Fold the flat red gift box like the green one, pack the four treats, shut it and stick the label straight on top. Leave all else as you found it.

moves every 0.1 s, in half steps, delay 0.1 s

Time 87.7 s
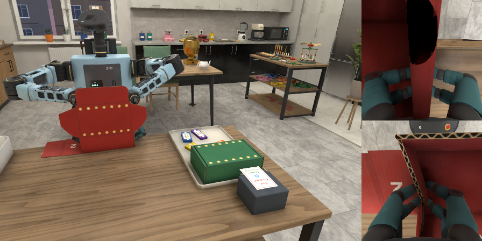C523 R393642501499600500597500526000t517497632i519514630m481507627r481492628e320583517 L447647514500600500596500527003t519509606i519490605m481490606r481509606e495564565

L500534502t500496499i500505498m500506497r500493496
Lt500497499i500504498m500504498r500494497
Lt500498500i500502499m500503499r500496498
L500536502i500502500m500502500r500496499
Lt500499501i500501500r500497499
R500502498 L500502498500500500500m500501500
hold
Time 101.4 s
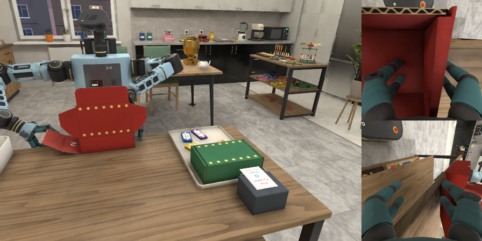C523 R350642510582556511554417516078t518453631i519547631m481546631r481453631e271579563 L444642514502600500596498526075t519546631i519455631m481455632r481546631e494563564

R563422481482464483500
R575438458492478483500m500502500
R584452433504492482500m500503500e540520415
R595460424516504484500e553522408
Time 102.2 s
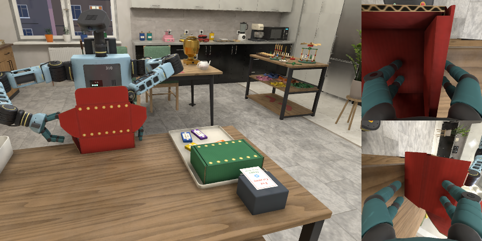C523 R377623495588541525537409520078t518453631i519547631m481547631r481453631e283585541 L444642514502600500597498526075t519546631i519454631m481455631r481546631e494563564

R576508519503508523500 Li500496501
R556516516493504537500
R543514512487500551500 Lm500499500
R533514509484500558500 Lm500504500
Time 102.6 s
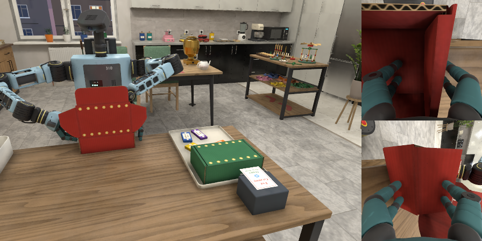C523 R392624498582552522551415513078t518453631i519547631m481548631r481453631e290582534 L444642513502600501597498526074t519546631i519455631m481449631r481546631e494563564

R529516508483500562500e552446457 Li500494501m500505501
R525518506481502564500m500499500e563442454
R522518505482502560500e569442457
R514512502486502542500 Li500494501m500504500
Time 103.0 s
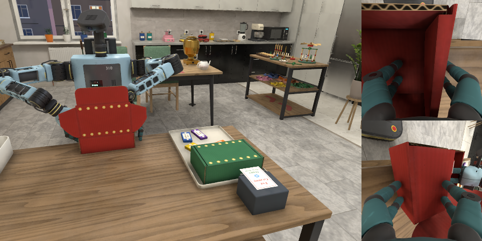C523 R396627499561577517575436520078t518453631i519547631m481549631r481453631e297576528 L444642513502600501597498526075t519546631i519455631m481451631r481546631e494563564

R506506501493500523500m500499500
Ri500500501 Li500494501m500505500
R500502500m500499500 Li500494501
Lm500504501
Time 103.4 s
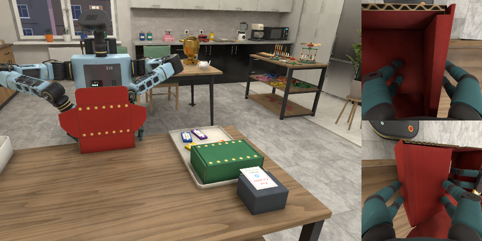C523 R397628500546588512585453523078t518453631i519547631m481548631r481453631e303570524 L444643514502600501597498526075t519546631i519454631m481453631r481546631e494563564

hold
hold
R500522500496500518500t500504498i500496499m500495497r500505496 Li500493501
R502542500492500531500t500505496r500506495
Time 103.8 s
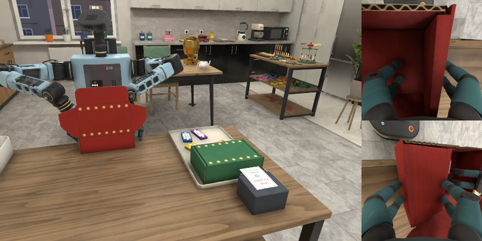C523 R397628500546588512585453523078t518453631i519547632m481548631r481453631e303570524 L444642513502600501597498526075t519546631i519455631m481454631r481546631e494563564

R502550500491500537500t500506493i500496498m500494494r500507491
R502540498491500533500t500506491i500502500m500494491r500506491
R498532498492502529500t500505492m500494492r500506492
R496528499492502527500t500506493m500501502r500506493
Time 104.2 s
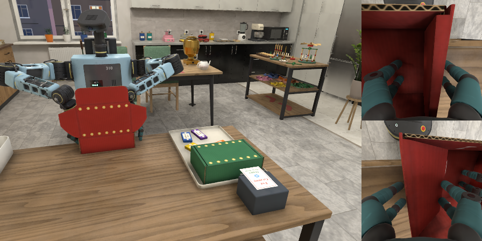C523 R397636500528596508592471525068t518460624i519545630m481541625r481461623e311569521 L444642514502600501597498526075t519546631i519454631m481454631r481546631e494563564

R494526499492500527500t500507494r500507494 Li500493500
R492522499492500527500t500507494r500507494
R492520497492500525500t500506495r500506495e542486492
R492516497493500521500t500505496r500505496
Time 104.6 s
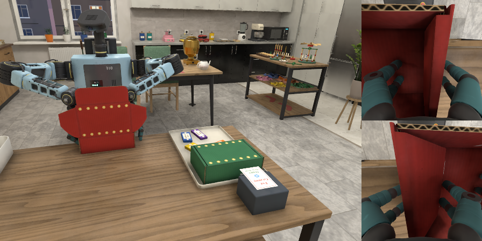C523 R396640499512599503596488526063t519468616i519548631m481543626r481469616e318567518 L444642514502600501597498526075t519546631i519454631m481454631r481546631e494563564

R492514497495500520500t500503496m500498500r500503496
R492512497496500516500t500503497r500502497
R494510499496500512500r500502497 Li500493500m500504500
R494510499497500508500t500503498r500503498
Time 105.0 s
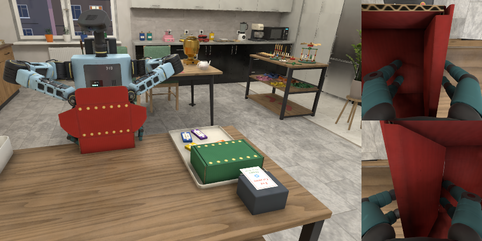C523 R395643499500600500597500526058t519474611i519548631m481545627r481473611e324565517 L444642514502600500597498526075t519546631i519454631m481453631r481546631e494563564

R494510499499500504500t500504499r500504499 Li500493500
R494510499500500498500t500504499r500504499
R494510499501500496500t500499500r500505500
R492508499501500494500t500503498i500484502m500486500r500505498
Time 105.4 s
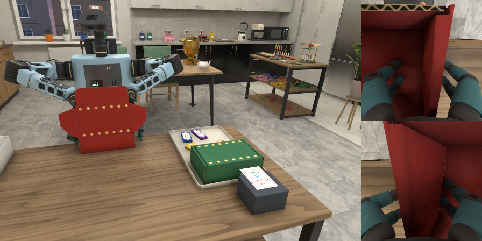C523 R394643499499600499597501526058t518477609i519551630m481545627r481477609e324565517 L444642514502600500597498526076t519546631i519454631m481454631r481546631e494563564

R492506499503500492500t500510493i500463497m500467493r500514491
R492504499503500492500t500516488i500444487m500452483r500520483
R490504497501500492500t500514489i500445483m500457481r500521482
R494502497501500492500t500514490i500462484m500474484r500519484
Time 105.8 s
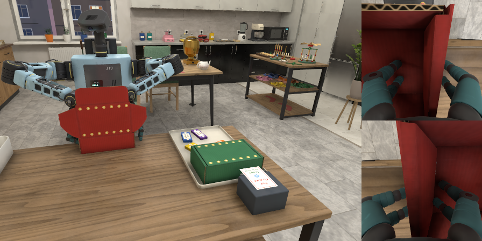C523 R393643498506600502596494526023t519484607i519523629m481521624r481484606e319567518 L444642514502600500597498526075t519546631i519454631m481454631r481546631e494563564

R496498499501500490500i500480491m500483482r500516488
R500494502502500488500t500516490i500494480m500491477r500519489 Lm500503501
R500494502502498488500i500493477
R500494500501498490500m500490482 Li500491501m500502501
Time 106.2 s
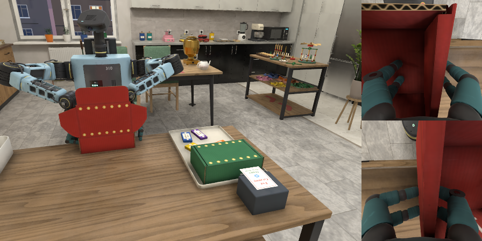C523 R392644498511599503596488525001t519492605i519509623m481511615r481492602e316568519 L444642513502600501597498526075t519546631i519455631m481455631r481546631e494563564

R506494501501500492500t500509493i500489484r500513493
Ri500488487 Li500489500m500500501
R510492503t500507493i500488489
Li500489500m500500501
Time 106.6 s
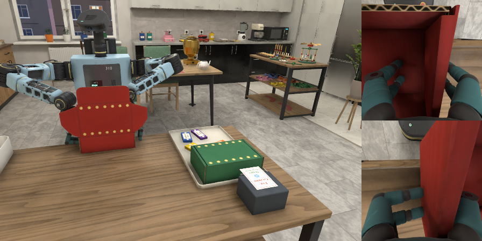C523 R391644498516599504595483525002t519497603i519516614m481516612r481497600e313569520 L443642513502600500597498526074t519546631i519456631m481456631r481546631e494563564

Rt500507492i500489491m500485486r500511493 Li500488500m500499500
hold
Rt500508490r500511491
Li500487499m500499500
Ri500490492m500485487 Lm500498500
R510494503
R508500503497500504500t500508488i500490493m500486488r500512490 Li500487499
R504506503496500512500 Li500487499
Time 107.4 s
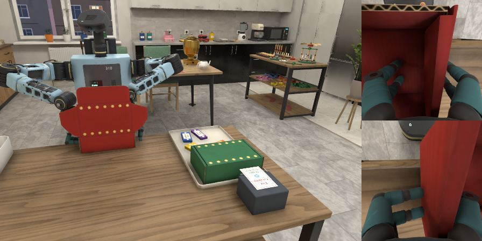C523 R391644498515599504595484525002t519497603i519516614m481516612r481497600e313569520 L444642513502600501597498526075t519546631i519455631m481455631r481546631e494563564

R502510500494500517500 Li500487499m500498500
R502512500494500517500t500508487i500490494r500512489e536486491
R502510500496500514500e525490493 Li500487499m500498501
hold
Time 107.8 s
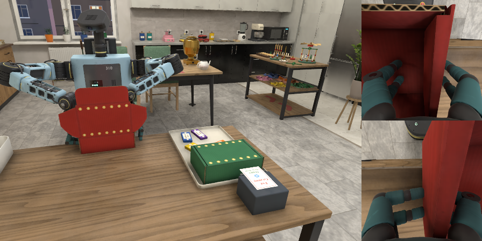C523 R390645498507600501596493526003t519499602i519517614m481518612r481499600e317567519 L444642514502600500597498526076t519546631i519454631m481454631r481546631e494563564

R504510501499500504500t500507486i500489495m500485489r500511488
hold
Rt500507485m500485490 Li500501500
Ri500490496m500485491 Li500509501
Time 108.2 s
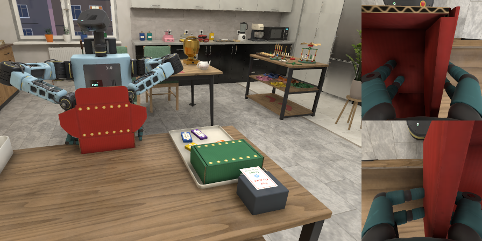C523 R390646497506600501596494526003t519499602i519518614m481518612r481499599e317567519 L444643514502600499596498526087t519546631i519443630m481455631r481546631e494563564

R504512501497500508500 Li500510501
R504516501496500514500 Li500509500
R502520500496500518500i500490497r500511487 Li500509500m500496501
R502522500495500520500t500503498i500482484m500481481r500508497 Li500508500
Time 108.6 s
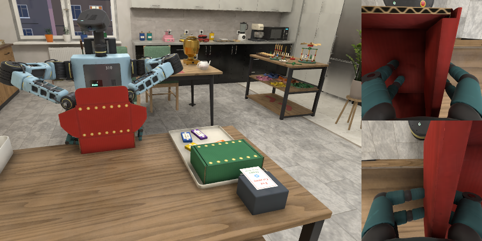C523 R389646497503600500597497526003t519499601i519518614m481518612r481499599e318567518 L443642514503600499596498527080t519546631i519449630m481456631r481546631e494563564

R502522500496500516500 Li500507501m500495501
Li500506501
Ri500483487m500483484r500509496 Li500506501m500495501
Li500507501m500495501
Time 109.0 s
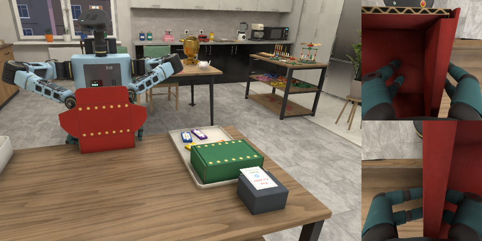C523 R390646497497600498597503526003t519498602i519517611m481517609r481498599e322566518 L444642514502600499596498527077t519546631i519452630m481455631r481546631e494563564

hold
R502518500499498504500i500486491m500485488r500508498 Li500507501m500494501
R506516501502488502500t500502500i500491495m500489492r500505501 Li500507501
R508512503502476498500t500500501i500494497m500492494r500503503 Li500507501m500494500
R512508504505468497500t500499502i500496498m500494496r500502504 Li500507501
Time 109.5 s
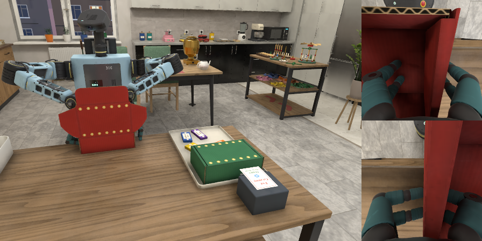C523 R390646497498600498595502531004t519498602i519518611m481516608r481496600e322567518 L443642514502600499596498527076t519546631i519454631m481456631r481546631e494563564

R514504504503466496500i500498499m500496497r500502503 Lm500493500
R513508506502476498500t500499502i500499500m500499499 Lm500492500
R511516506t500499501i500499500m500502501
R509524505m500503502r500505499 Lm500491500
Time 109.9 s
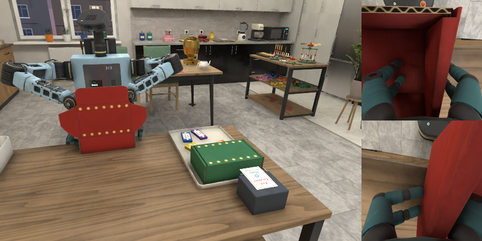C523 R390646497501600499590500543007t519497605i519520612m481514607r481492603e321567518 L443642513502600500596498527075t519546631i519454631m481456631r481546631e494563564

R510528503t500499501i500499500m500502500r500505500 Li500506501m500490500
R510526503t500499501i500499500
R510526503i500501500r500504501e515506496 Lm500489499
R510528503e517502496 L504518503505502495500
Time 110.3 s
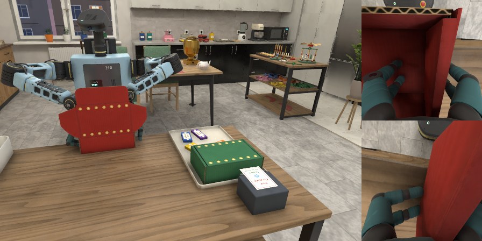C523 R390647497502600499590499543008t519495606i519520612m481517607r481492604e321568518 L443642514503600499596498527075t519546631i519454631m481456631r481546631e494563564

Rt500499500e515506496 Lm500489499
R507528505m500501501 Lm500496500
R507528505503496505500 Lm500505500
Li500505502m500507500
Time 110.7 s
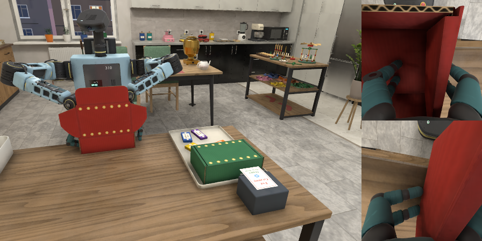C523 R391647497502600498590499544010t519494606i519520612m481517607r481491605e321568518 L443642513502600501596498527075t519546631i519455631m481447631r481546631e494563564

Li500505502m500507500
Li500504502m500505500
hold
hold
hold
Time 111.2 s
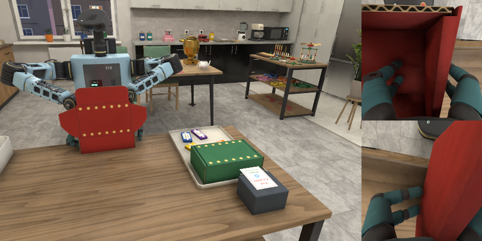C523 R391647497503600498590499544010t519494606i519520612m481517608r481491605e321568518 L443642514502600501596498527075t519546631i519454631m481454631r481546631e494563564

hold
hold
Li500504502
hold
hold
hold
hold
hold
hold
hold
Li500503501
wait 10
Li500502502
hold
R506528503t500496501r500500501
Rt500490503i500499498m500501501r500494503
R504528503t500487503m500502501r500490504
R500528502i500499497r500491503
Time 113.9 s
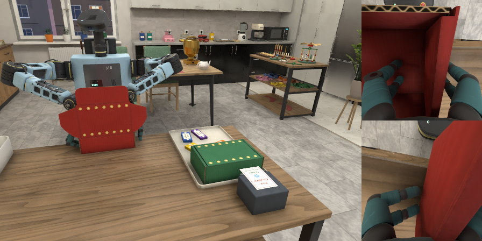C523 R391647497503600498590498544015t519488608i519520611m481518608r481488606e320568518 L443642514502600501596498527076t519546631i519454631m481454631r481546631e494563564

R500530502i500499498m500501501r500493502 Li500503501
R500532502r500497501
hold
R502534502 Li500504501
Ri500498499
hold
Li500504501
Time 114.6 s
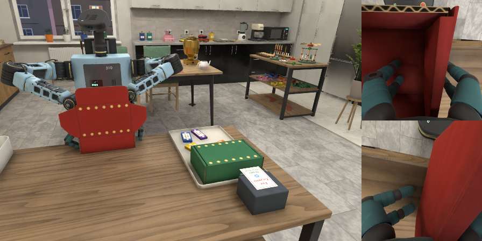C523 R391647497503600498589498545023t519481609i519520609m481519609r481480609e320568518 L444642514502600501596498527076t519546631i519453631m481454631r481546631e494563564

R500534502
Li500505501
R500526502505500507500t500493502i500506501m500507502r500493502
R501502504505508507500t500481512i500522514m500520514r500480514
R505476505505514507500t500476521i500531523m500524522r500476522 Lm500500501
R505450507503518505500t500484517i500522519m500519518 Li500505502
R505436507501518504500t500493509i500520513m500517512r500489510e501466506 Lm500499501
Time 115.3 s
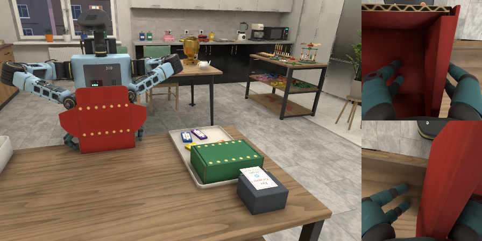C523 R391644498502600499592499540057t519460625i519533624m481535624r481462625e320566518 L443643513502600501596498526076t519546631i519454631m481455631r481546631e494563564

R501424506500518502500t500497503i500510504e497460510
R495416505500516502500i500501501m500503501e490460513
R489414505500514500500t500498501i500497499e486464514
R484418502502512500500m500499500 Li500506501
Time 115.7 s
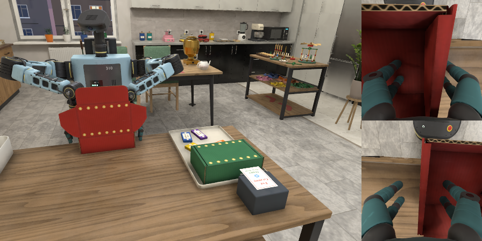C523 R391633499501600499595500531077t519456630i519549632m481546631r481455631e319561520 L444642514502600501597498526077t519546631i519453631m481454631r481546631e494563564

R476428501
R466446497i500499500 Li500506501
R456476496
R456502494 Li500506501
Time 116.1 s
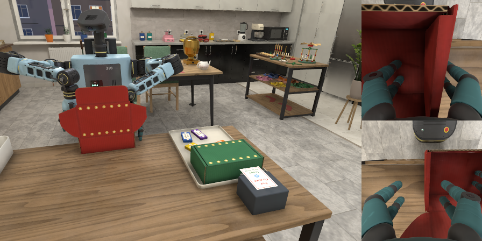C523 R387619499501600500597499526074t519455631i519545631m481546631r481455631e314556522 L444642514502600500597498526076t519546631i519453631m481454631r481546631e494563564

R470520496
R486522498 Li500506501m500499501
Li500506501
Lm500498501
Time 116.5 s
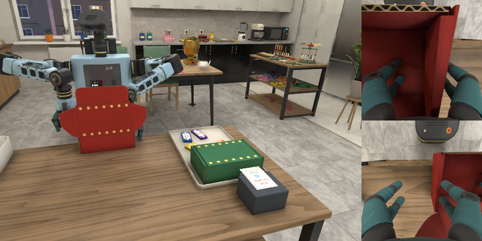C523 R381621498501600500597499526074t519455631i519545631m481545631r481455631e309558524 L443642513502600500597498526076t519546631i519454631m481455631r481546631e494563564

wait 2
Lm500498500
hold
R502502498 Li500507501
Lm500497500
hold
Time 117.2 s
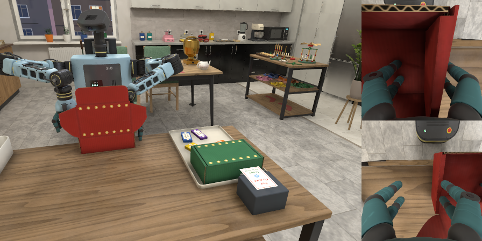C523 R381621498500600500597500526074t519455631i519545631m481545631r481455631e310558524 L443642513502600500597498526076t519546631i519454631m481455631r481546631e494563564

hold
R502508500
R500514500
R500520500
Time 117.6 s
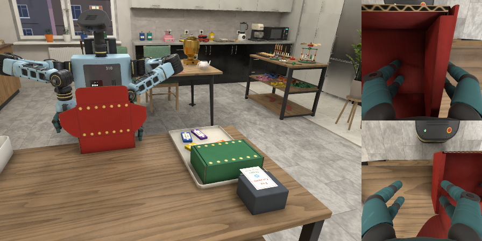C523 R381622498500600500597500526074t519455631i519545631m481545631r481455631e310558524 L443642513502600500597498526076t519546631i519454631m481455631r481546631e494563564

R500520500
R500518500e504500499
R500518500m500499500
R500520500 Lm500497500
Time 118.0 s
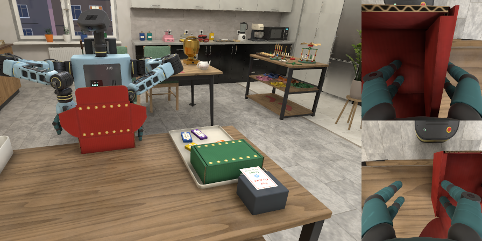C523 R381624498502600500596498526074t519455631i519546631m481547631r481455631e310559523 L444642514502600500596498526076t519546631i519453631m481454631r481546631e494563564

R498520500 Li500508501
Ri500496501m500496501 Lm500497501
Ri500495501m500494501
Ri500494501 Li500509501
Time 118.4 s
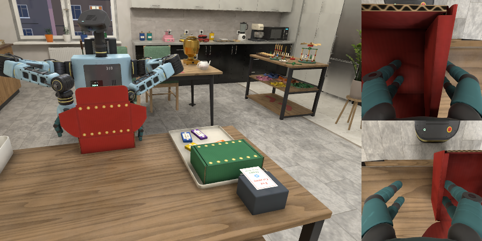C523 R382627498501600500596499526078t519455631i519549631m481549631r481455631e310560523 L444643514501600500596499526077t519546631i519453631m481454631r481546631e494563564

Ri500493501m500492501
Ri500492501m500492501
R498502500i500491501m500491501
R506502501m500491500 Li500510501
R514498504500498502500i500491500m500490500
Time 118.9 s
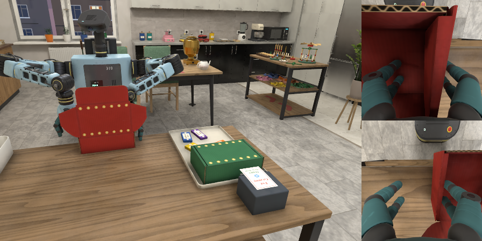C523 R382626498501600500596499526077t519455631i519548631m481548631r481455631e310559523 L444642514502600500596499526077t519546631i519453631m481454631r481546631e494563564

R515478506500480502500i500491500
R513456508500460500500 Li500510501
R509456509500436500500
R505472507500420500500i500502500m500503500e502494500
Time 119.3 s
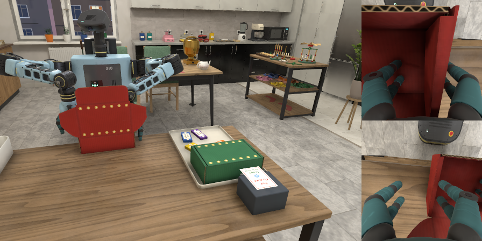C523 R384621499501600500589500545068t519455631i519539631m481539631r481455631e312558523 L443642513502600500597498526076t519546631i519454631m481455631r481546631e494563564

R505490507500408500500i500505500m500505500e502500498 Lm500496500
R507496505500402500500i500506500m500506500e500504498
R507500507500398500500e503508496
R505500507500398500500e503510496
